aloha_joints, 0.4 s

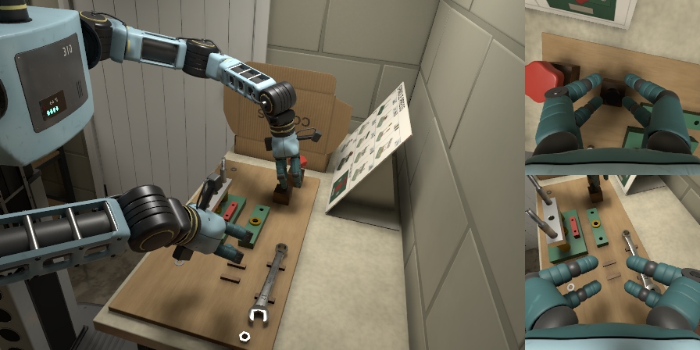R joints 68 74 -83 118 -78 33 -121, 482 -155 992, 37 68 -64, 88 -48 0, 30, tips 19 -23 109, 19 23 109, -19 23 109, -19 -23 109. L joints 75 32 -82 79 -114 78 -42, 599 158 933, 26 1 -97, 0 -100 -1, 28, tips 19 23 130, 19 -22 130, -19 -22 130, -19 22 130. Torso joints 738. Base. Camera 563 -669 1443, -4 85 -52, 99 9 7
[1.313, 0.560, -1.434, 1.380, -1.981, 1.353, -0.739, 0.25, 0.019, 0.023, 0.130, 0.019, -0.022, 0.130, -0.019, -0.022, 0.130, -0.019, 0.022, 0.130, 1.189, 1.297, -1.454, 2.060, -1.362, 0.581, -2.119, 0.27, 0.019, -0.023, 0.109, 0.019, 0.023, 0.109, -0.019, 0.023, 0.109, -0.019, -0.023, 0.109, 0.738, 0.000, 0.000, 0.000]

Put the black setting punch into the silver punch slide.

[1.284, 0.554, -1.448, 1.364, -2.002, 1.316, -0.737, 0.32, 0.019, 0.026, 0.131, 0.019, -0.026, 0.131, -0.019, -0.026, 0.131, -0.019, 0.026, 0.131, 1.189, 1.297, -1.454, 2.061, -1.362, 0.581, -2.119, 0.27, 0.019, -0.023, 0.110, 0.019, 0.024, 0.109, -0.019, 0.023, 0.109, -0.019, -0.023, 0.109, 0.738, 0.000, 0.000, 0.000]
